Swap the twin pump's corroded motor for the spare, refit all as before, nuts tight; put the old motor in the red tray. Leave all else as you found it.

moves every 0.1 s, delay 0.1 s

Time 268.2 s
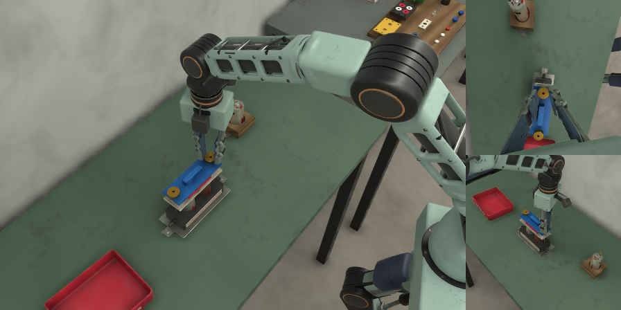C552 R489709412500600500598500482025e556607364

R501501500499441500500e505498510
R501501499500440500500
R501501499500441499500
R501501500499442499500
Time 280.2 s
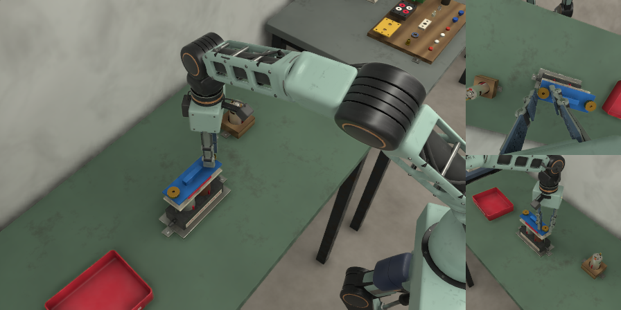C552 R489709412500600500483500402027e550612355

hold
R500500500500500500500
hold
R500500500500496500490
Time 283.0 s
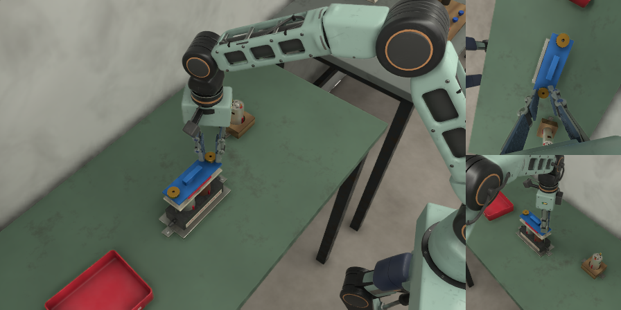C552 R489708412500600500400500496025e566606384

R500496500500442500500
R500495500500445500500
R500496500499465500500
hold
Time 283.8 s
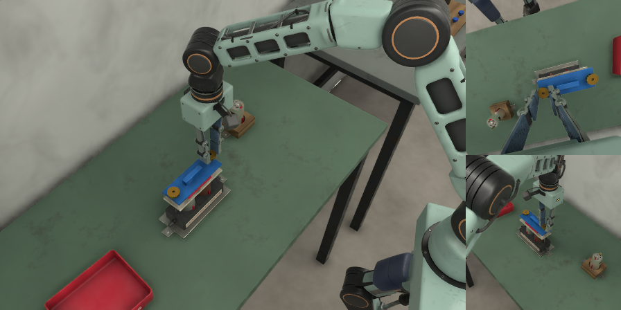C552 R489706412500600500438500422025e569607390

R506487499500518500500
R511487499500534500500
R515491499500548500500
R517495499500554499500
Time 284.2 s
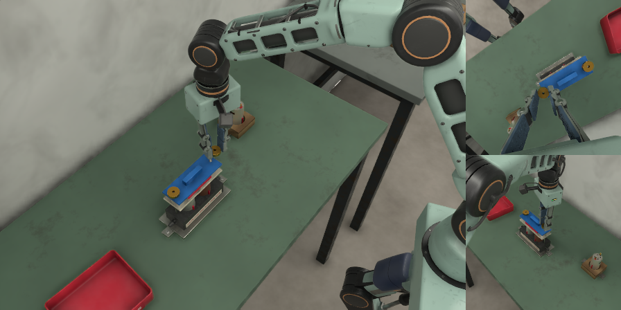C552 R493702412499600500413499451025e572604387

R518497498500556499500
R518499498500556499500
R518500499500556499500
R517502499500556499500
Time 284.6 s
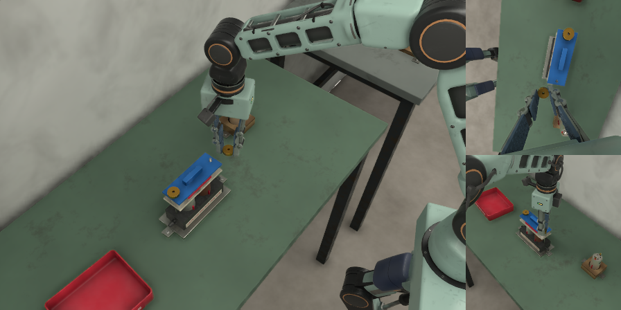C552 R501701411500600500405500533025e575599380

R517504498500556500500
R518510498501556500500
R518517499500556499500
R516530499500553499500
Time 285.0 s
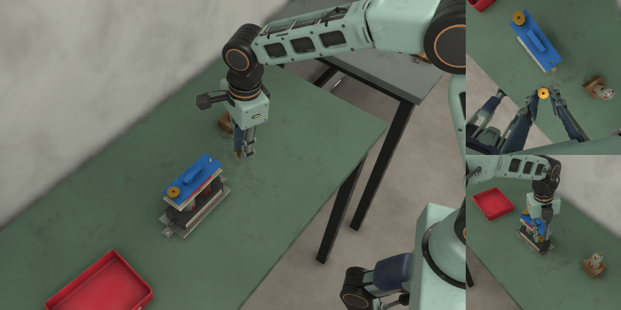C552 R509704411500600500463500593025e578595375

R515542499500549500500
R512551499500537500500
R508554499500524500500
R504550500501513500500
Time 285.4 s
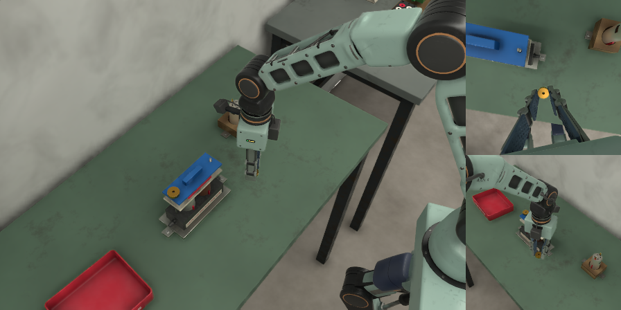C552 R514723410500600499526501597025e574597374

R502540500501505500500
R501526500
R500514500
hold
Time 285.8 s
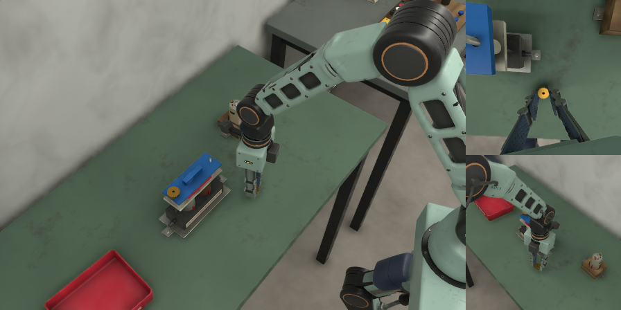C552 R515739410500600500534500594025e565604378

R500501500
hold
hold
R500501500500501500512
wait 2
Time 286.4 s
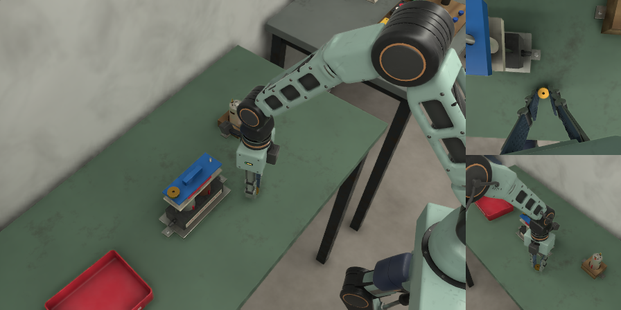C552 R515740410500600500534500594025e564605379

hold
R500495500
R500487500
R499474499500501500500
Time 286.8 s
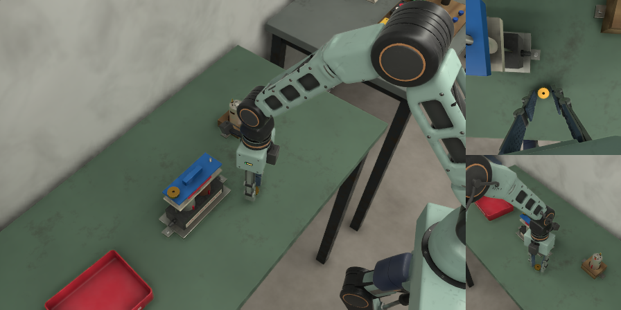C552 R515739410500600500534500594037e565604378

R498460498500504500500
R493450497500511500500
R488448495500520500500
R482452492500532500500
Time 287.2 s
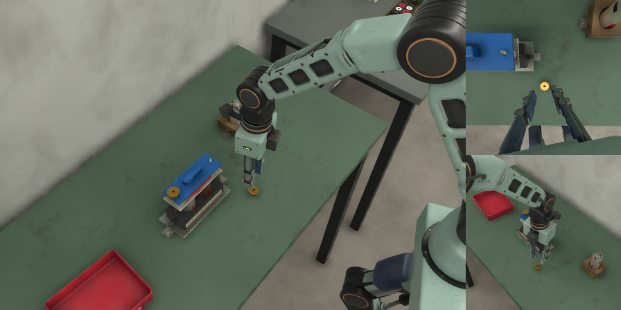C552 R514723410500600500542500591037e572598373

R476458488500544500500
R472467486499550499497
R470476486499553500500
R469483486500555500500
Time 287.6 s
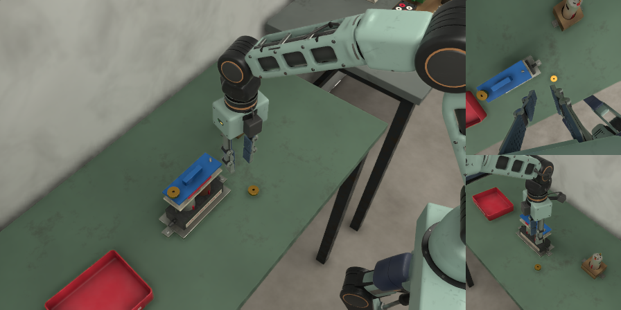C552 R504704405500600500586500551037e573596366

R469488485500554500500
R470493486500553500500
R470496486500554500500
R470498486501554500500
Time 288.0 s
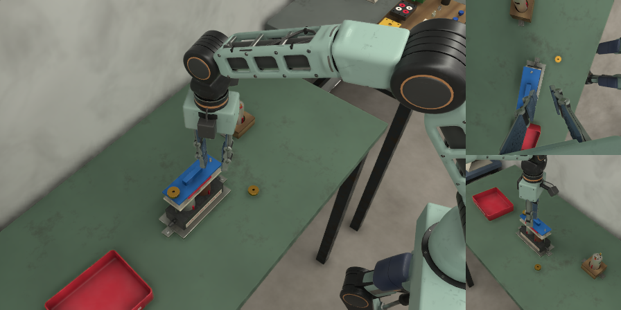C552 R491698398500600500596500471034e564600360

R470500486501554501500
R470502486500554501500
R471504486500554501500
R475507488500544500500
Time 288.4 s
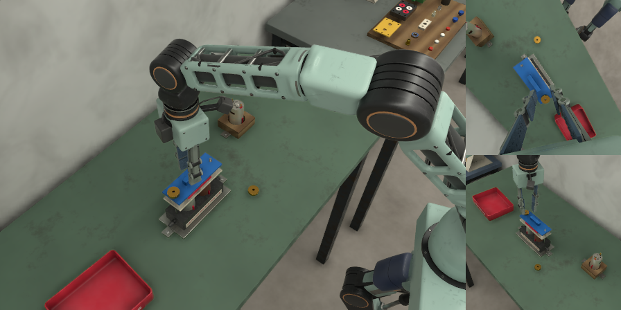C552 R478698392500600500545500410034e554608354

R484511492500528500500
R493510497500515501500
R498505500
R500501500500501501500
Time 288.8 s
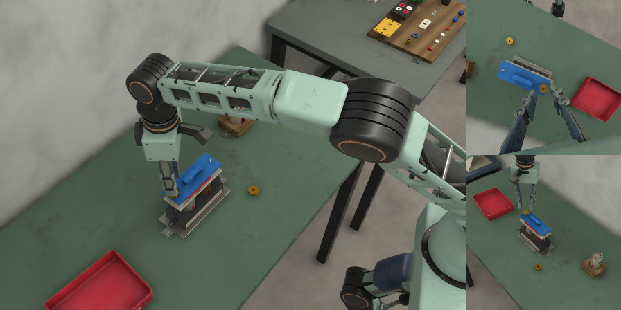C552 R470702388500600500499500400034e548614351

R500500500500500500500
hold
R500500500
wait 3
R500501500
hold
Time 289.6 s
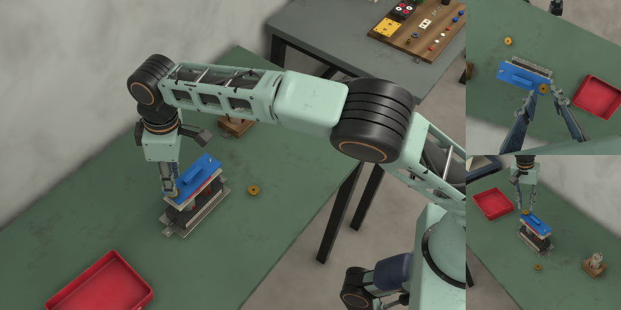C552 R470702388500600500498500400034e548614351

hold
hold
R500508500
R499516500
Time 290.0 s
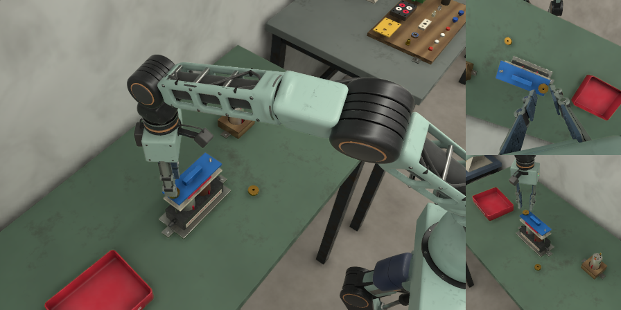C552 R470702388500600500498500400034e548614351

R499519500
R500517500
R500510500
hold
